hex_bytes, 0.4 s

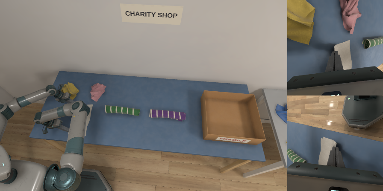R -635 1375 527, 48 88 -4, -88 48 4, 2. L -623 1375 768, 47 88 -2, 88 -47 -5, 2. Base. Camera 2245, -1 85 53, 100 2 0

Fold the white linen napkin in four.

8059A17FE9107F5804FBD80165C8086FA7F9801FA9800800800
